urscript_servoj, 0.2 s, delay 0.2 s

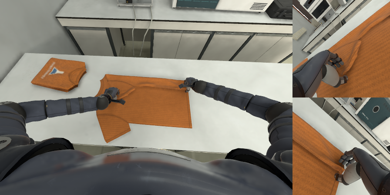R joints 49 46 -86 83 17 -39 73, 579 -265 32, 7 -1 -100, 100 0 7, 36, tips 15 21 124, 21 72 125, 4 72 125, -12 72 122, -27 74 110. L joints 40 53 -90 105 -5 -52 93, 474 230 34, 13 0 -99, -99 0 -13, 36, tips 15 -22 124, 21 -72 125, 4 -72 125, -13 -72 122, -28 -74 109. Torso joints 933. Base. Head 3 62. Camera 114 4 725, 47 3 -88, 5 -100 0
servoj([0.8547, 0.8060, -1.5071, 1.4545, 0.3016, -0.6844, 1.2817]) # right
rq_move(159) # right
set_thumb([0.015, 0.021, 0.124]) # right
set_index([0.021, 0.072, 0.125]) # right
set_middle([0.004, 0.072, 0.125]) # right
set_ring([-0.012, 0.072, 0.122]) # right
set_little([-0.027, 0.074, 0.110]) # right
servoj([0.7064, 0.9246, -1.5693, 1.8309, -0.0927, -0.9087, 1.6286]) # left
rq_move(160) # left
set_thumb([0.015, -0.022, 0.124]) # left
set_index([0.021, -0.072, 0.125]) # left
set_middle([0.004, -0.072, 0.125]) # left
set_ring([-0.013, -0.072, 0.122]) # left
set_little([-0.028, -0.074, 0.109]) # left
set_torso([0.933])
set_base([0.000, 0.000, 0.0000])
set_head([0.0543, 1.0817])

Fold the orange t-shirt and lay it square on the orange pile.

servoj([0.9127, 0.8830, -1.5375, 1.6041, 0.3687, -0.7619, 1.2740]) # right
set_index([0.021, 0.073, 0.125]) # right
servoj([0.7673, 0.9910, -1.5776, 1.9659, 0.0714, -0.9731, 1.5296]) # left
rq_move(161) # left
set_thumb([0.015, -0.021, 0.124]) # left
set_index([0.021, -0.073, 0.125]) # left
set_ring([-0.013, -0.073, 0.122]) # left
set_base([0.000, 0.000, 0.0005])
set_head([0.0568, 1.0795])
